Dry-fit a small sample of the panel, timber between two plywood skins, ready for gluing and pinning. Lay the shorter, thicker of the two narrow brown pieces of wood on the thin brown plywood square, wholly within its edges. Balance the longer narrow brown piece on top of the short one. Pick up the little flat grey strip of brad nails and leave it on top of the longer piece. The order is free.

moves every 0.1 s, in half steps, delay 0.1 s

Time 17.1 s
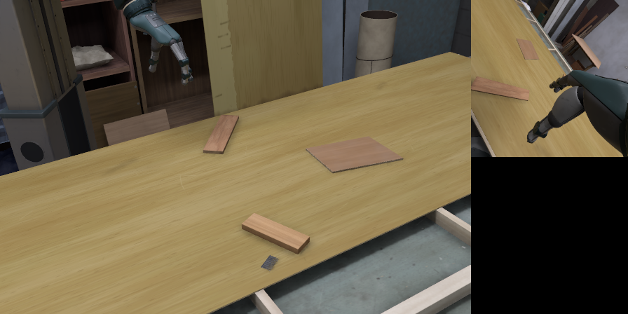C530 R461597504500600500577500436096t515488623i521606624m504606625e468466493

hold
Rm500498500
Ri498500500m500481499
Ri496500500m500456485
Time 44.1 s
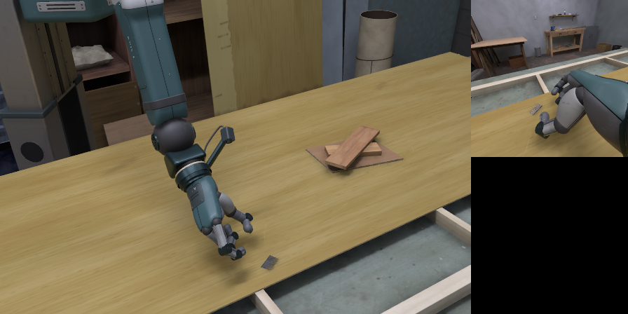C530 R502635399569571483479497402029t516517607i516577607m506543574e449523472

R500478500499498502500
R503478497498492512500
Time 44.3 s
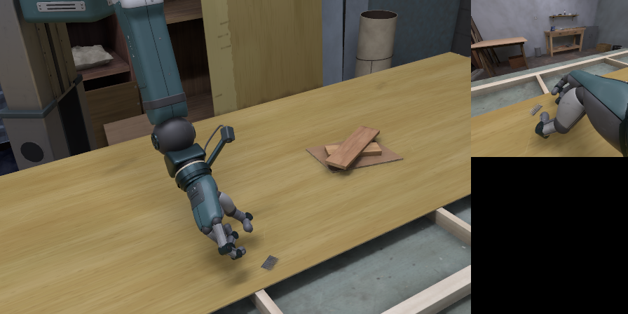C530 R502633399569571483480497402029t516517607i516577607m506543574e449521472

R506484494499486523500t500501500
R509488492499480529500t500503500i500497500m500500499
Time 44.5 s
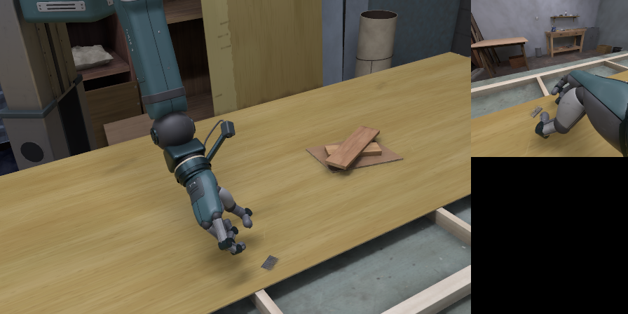C530 R503632399565574485483495402029t516517607i516577607m506543574e449519472

R508494494498480531500t500501500i500500501m500500501
R508496494499478529500i500499501
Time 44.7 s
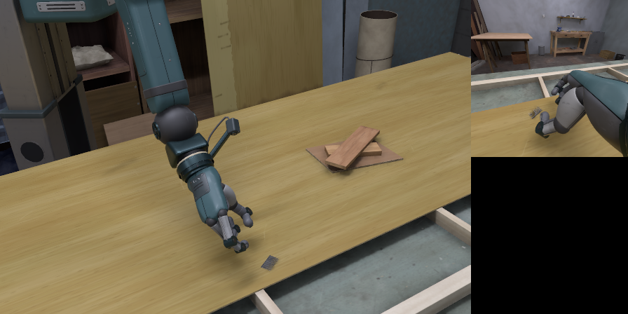C530 R503631398558581489491493401027t516518607i516575607m506543574e449517473

R509496492499478529500t500500499i500499500m500500501
R509498492499476529500i500499500
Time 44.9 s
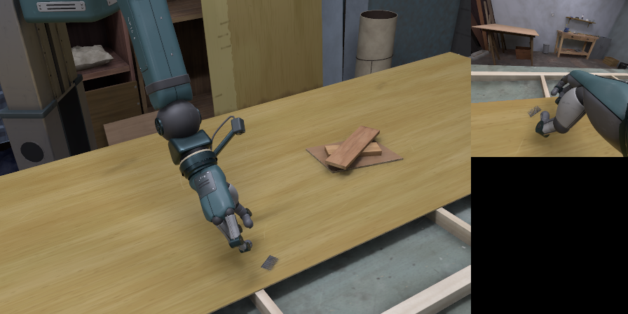C530 R504631398550586493499492400027t516518607i516576608m506543575e449517473

R509500492499476527500t500501500
R510504495499476527500
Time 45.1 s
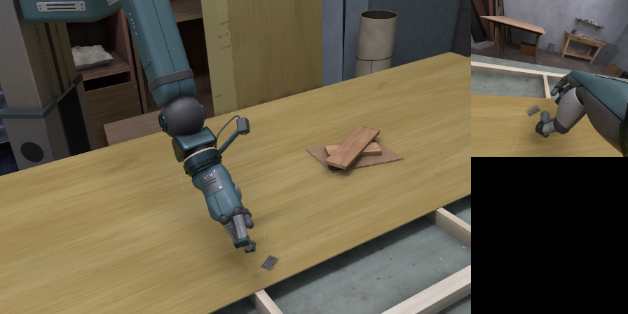C530 R504631397541591496509492401026t516518606i516575608m506543575e449517473

R510506495499476527500
R508508494499474527500
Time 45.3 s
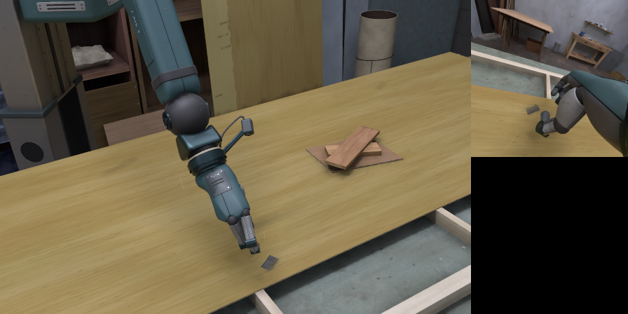C530 R505632397532595499518493402026t516519606i516575608m506543575e450518473

R508512494500476525500
R506516496501482517500
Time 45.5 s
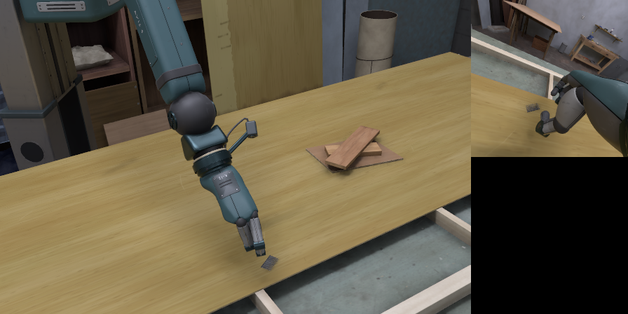C530 R505633396523597502528495404026t516519607i516575608m506543575e450520473

R505518497499488510500
R503512499
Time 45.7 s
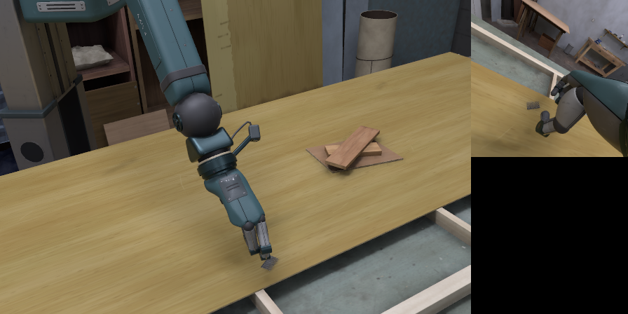C530 R506635396517599503534497406026t516519607i516575608m506543575e451523473

R500504500499498502500
hold
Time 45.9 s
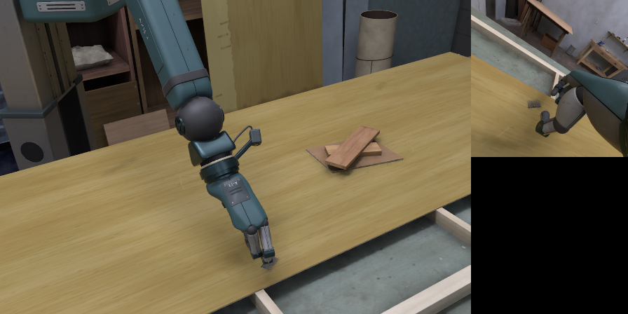C530 R506636396516599503535497406026t516519607i516575608m506543575e451524473

hold
R506506502
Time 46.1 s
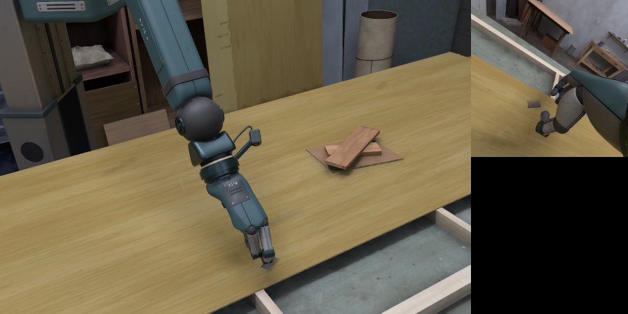C530 R506636396516599503535497407026t516519607i516575608m506543575e451524473

R514514503500498500500
R522522503
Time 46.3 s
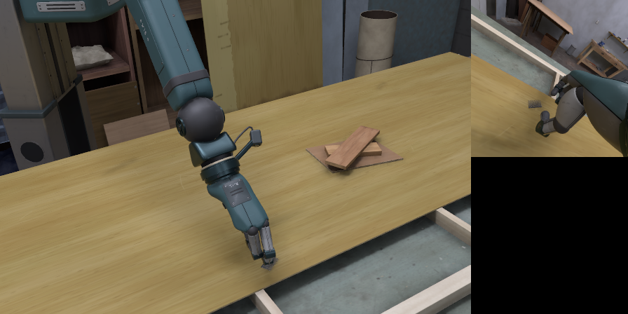C530 R508638396515599503536497407026t516519607i516575608m506543575e451525473

R526528504500496500500
R520528504
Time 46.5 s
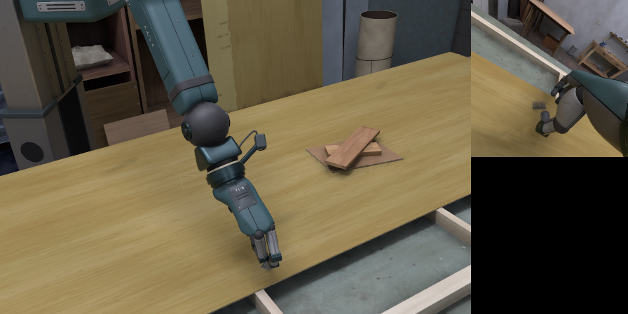C530 R510640396515599503537497407026t516519607i516575608m506543575e452530474

R509526503
R504522501
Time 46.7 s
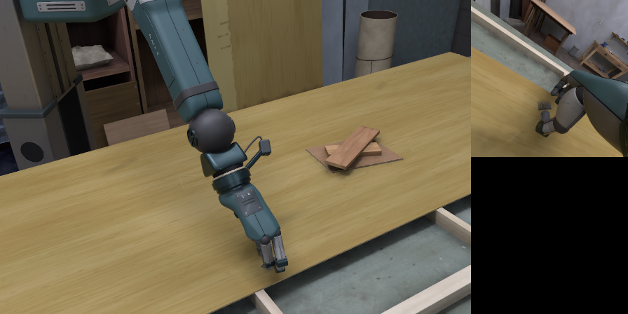C530 R511642396515599503538497407026t516519607i516575608m506543575e452533475

R502518501
R501510498
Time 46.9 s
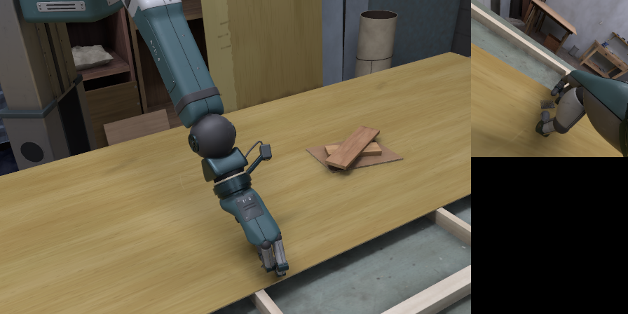C530 R511644396516599503538497407026t516519607i516575608m506543575e452536475

hold
Rt501500500
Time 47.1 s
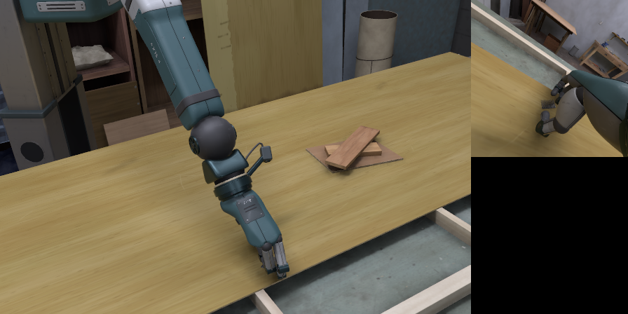C530 R511645396516599503538497407026t516519606i516575608m506543575e452536475

hold
Rt501504500i501495500
hold
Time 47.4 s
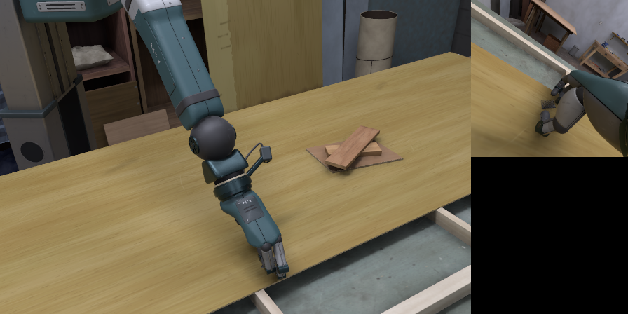C530 R511645396515599503538497407025t517519606i516575608m506543575e452536475

Rt500504500i500495499
R500502500i500495500
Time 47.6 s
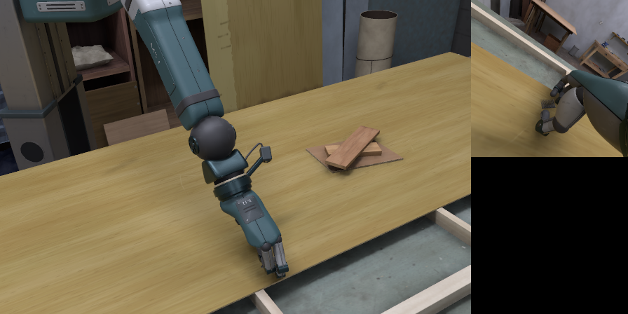C530 R511645396515599504538497407021t517521606i517571608m506543575e452536475

Ri501495500
Rt500503500i500495500
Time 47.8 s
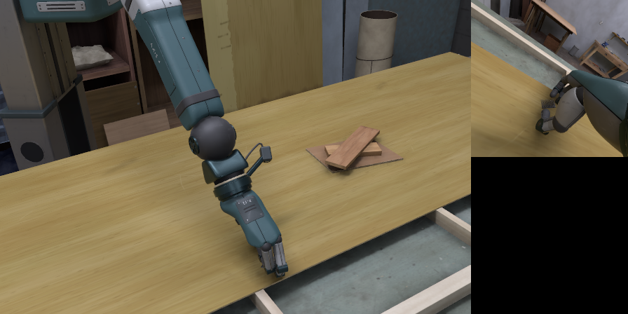C530 R511645397515599504538497407019t517522606i517568608m506543575e452536475

R500502500t500504501i500495500
Rt500504501i500495500
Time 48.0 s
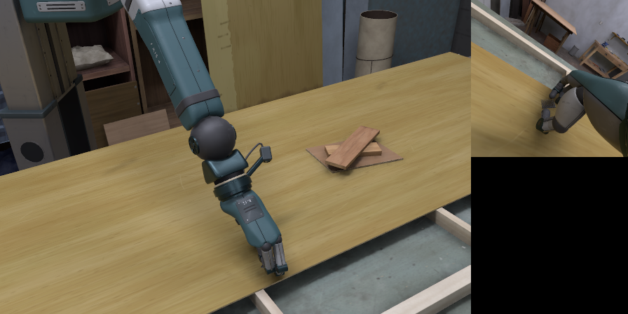C530 R511645397516599503538497407016t517524606i517565608m506543575e452536475

Rt501504500i501495500
Rt501504500i501495500
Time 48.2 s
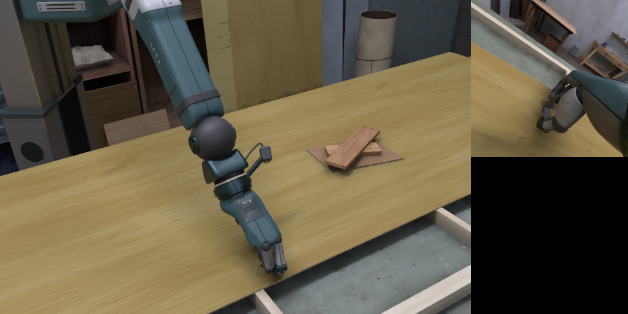C530 R511645397516599503538497407012t517526606i518562608m506543575e452536475

Rt501504500i501495500
Rt500499500i501495500
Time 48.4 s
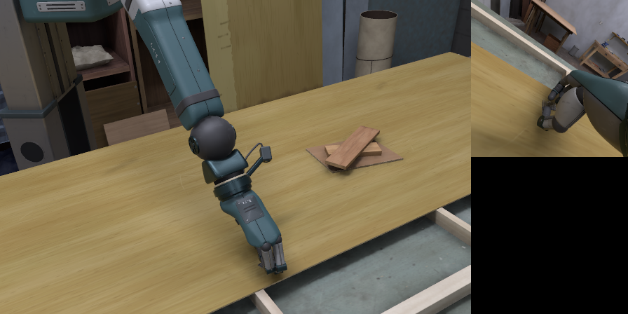C530 R511645397516599503538497407008t518528606i518559608m506543575e452536475

Rt499500500i500499499
Rt500503499i500497498m500500499
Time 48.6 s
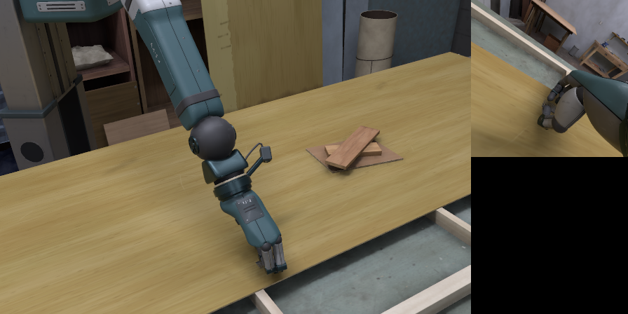C530 R511645396516599503538497407008t518528606i519558609m506543575e452536475

Rt500506498i500496497m500500497
Rt500506498i501495497
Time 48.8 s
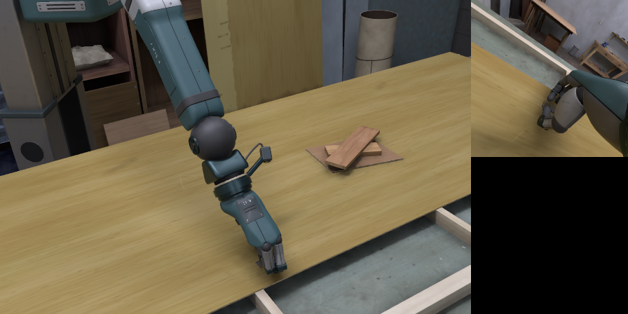C530 R511645397516599503538497407007t518530606i518559608m506543573e452536475

Ri501493496m500500497
Rm500500497
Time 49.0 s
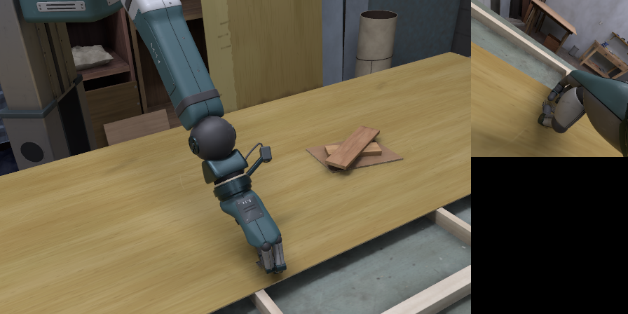C530 R511645396516599503538497407006t518531606i518560609m506543572e452536475

Rt499503498m500500497
hold
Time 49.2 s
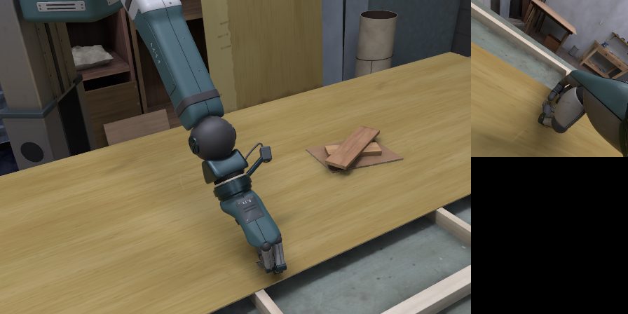C530 R511645396516599503538497407006t518531607i518560609m506543569e452536475

Rm500500497
R500502500
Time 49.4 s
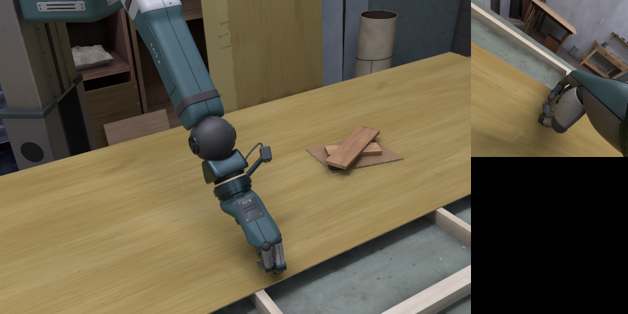C530 R511645396516599503538497407006t518531607i518560609m506543568e452536475

R500496500m500500497
R500488500
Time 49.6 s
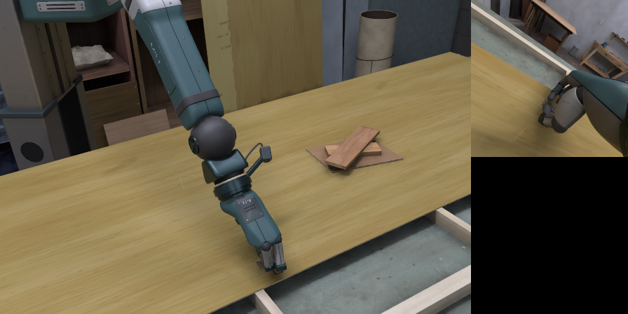C530 R511644397516599503538497407006t518531607i518560609m506544566e452535475

R502478501t499502498i501493497m500500497
R503470505498500499500t499500498i501495497m500501498
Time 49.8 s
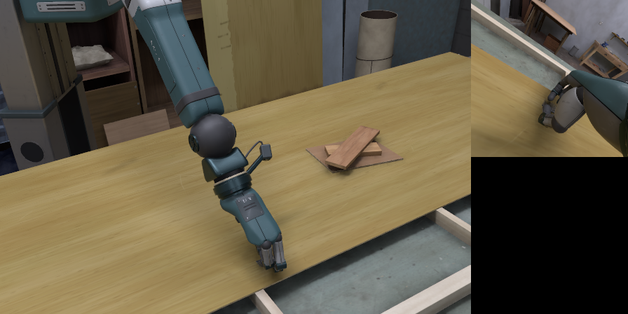C530 R511642397516599503538497407006t518531607i518560609m506544564e452533475

R512458521493496496500i501496498m500501500
R522454541488494492500t499500499i501495498
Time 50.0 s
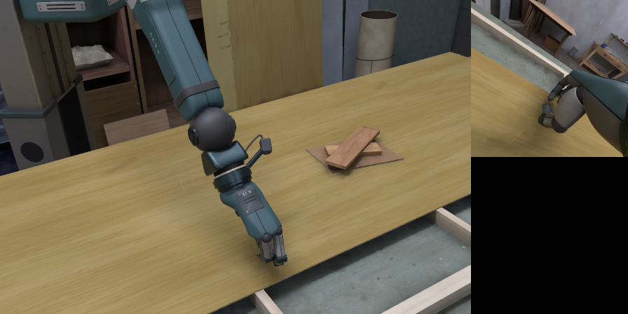C530 R512639398517599501539495408007t518530606i518559608m506544564e453527475

R536454563481490487500i501496498m500500502
R545460579478486484500m500500502
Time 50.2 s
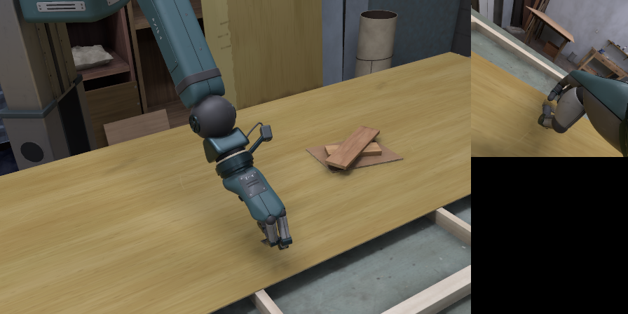C530 R516634404521598496541487410007t517529607i518559608m506544565e456520477

R552470589479484482500
R556478592479484482500t500502498i501496498m500500499
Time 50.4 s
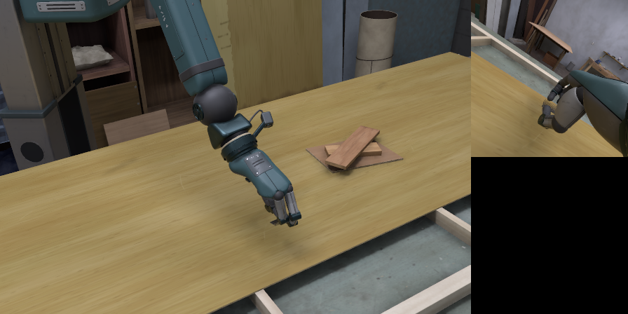C530 R521630413528595489545477414007t517529607i519559608m506544566e459514480

R557484595482484484500t500503498i501495498
R557486595486482485500t500504497i501495497m500500498
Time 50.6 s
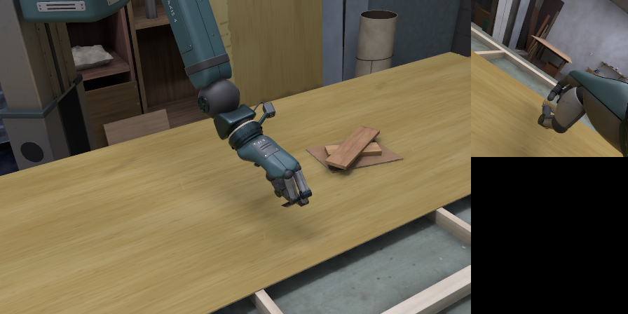C530 R527628422534593484548468418007t518530607i519559608m506544565e463512483

R559488594489482488500i501494497m500501498
R559492594494482494500i501493496
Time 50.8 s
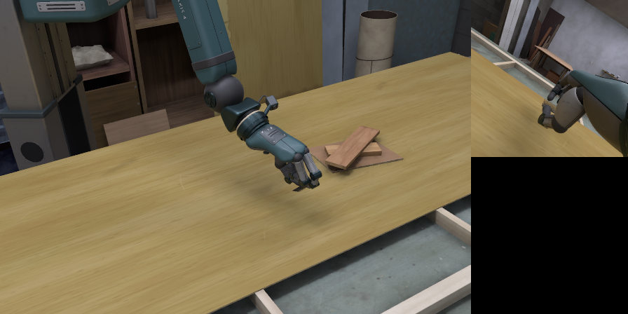C530 R533626431539590482552462423007t518530606i519560609m506545564e466511487

R559496594499482497500t499502498i500494497
R559498594502482501500
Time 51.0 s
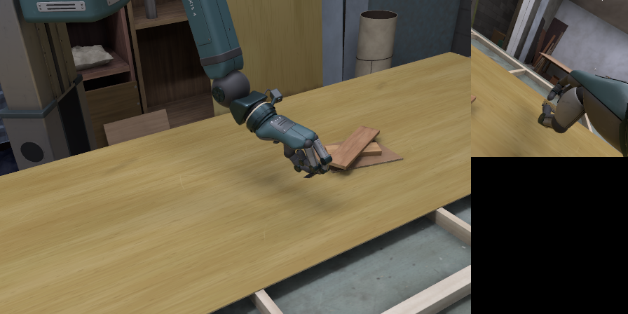C530 R539626441541590484556461427007t518530607i519560609m506545563e470510491

R561498594506482506500
R562498592509480511500t499503498i501493496
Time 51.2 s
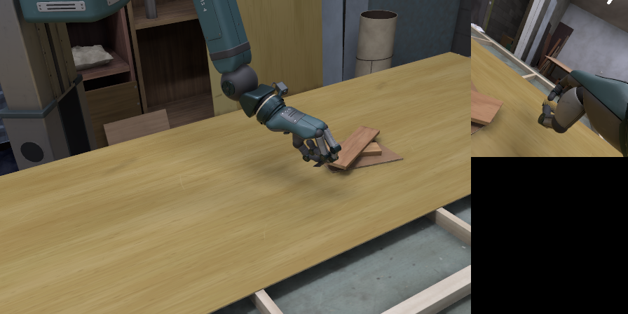C530 R545626451541591489562464430007t518530607i518560609m506545563e473509496

R562500591511480516500
R562506591514482522500
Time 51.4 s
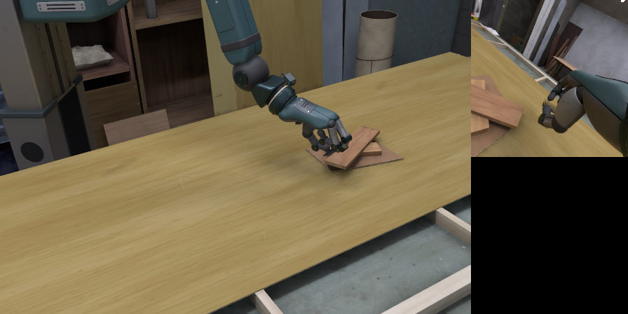C530 R551626460536593494568470434007t518530607i518559609m506545563e476508501

R562508591515482524500
R562510586515482526500
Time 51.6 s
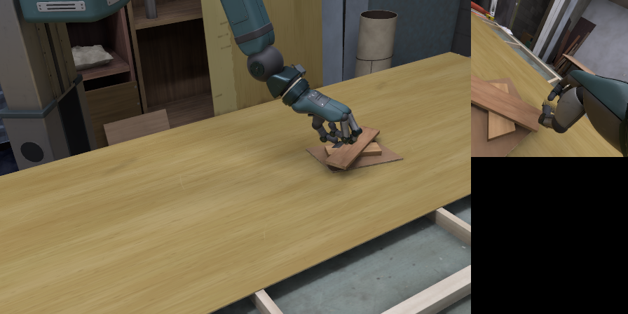C530 R557627470528596502575479437007t518530607i518559609m506545563e479507505

R553514575513484525500
R542520563510488520500
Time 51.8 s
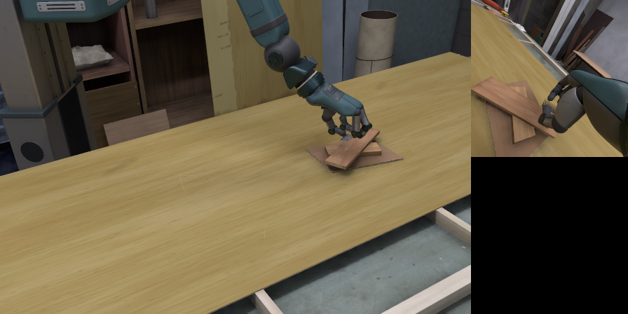C530 R562629478518598507580489441007t518530607i518559609m506545563e481509510

R528520541508492513500
R516518522504496508500t499502497i501495497
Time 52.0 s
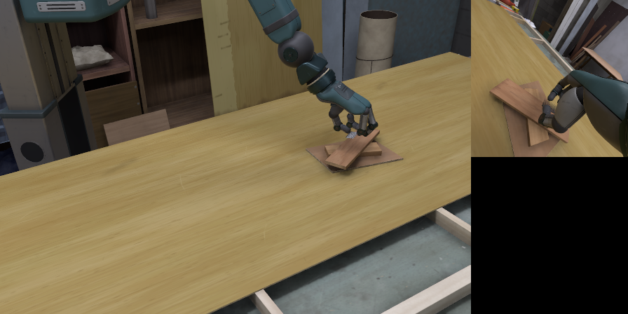C530 R565631483513599511582496443007t518530607i518559609m506545563e483511512

R505512510t499500498i501496498m500499501
Rm500499502
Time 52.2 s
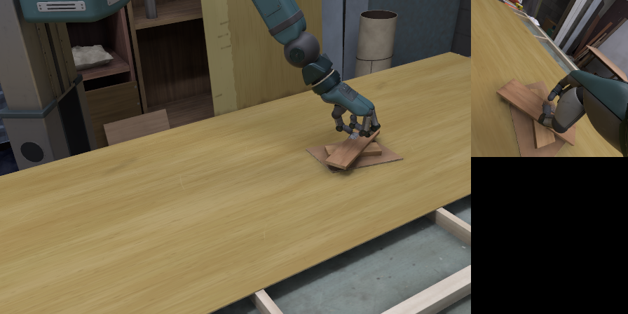C530 R566632484511599511583497444007t517530606i518560609m506545563e483513512

hold
Rm500500502
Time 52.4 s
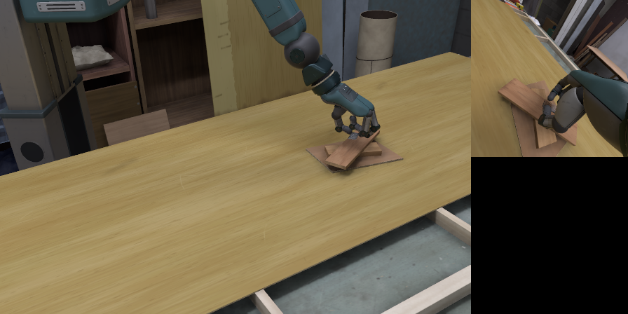C530 R566632484511599511583497444008t517529606i518559608m506544565e483513513

hold
R500508500
R500516500
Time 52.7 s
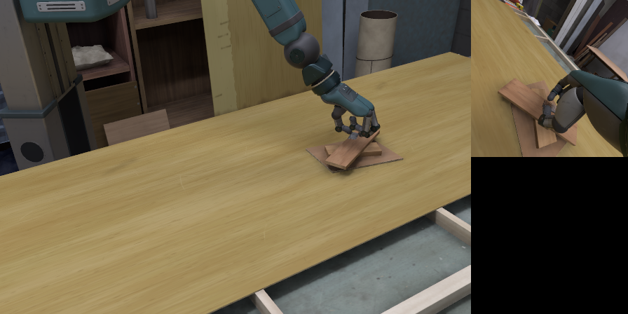C530 R566632484511599511583497444008t517529606i518559608m506544566e483513513

R500522500
R501524498
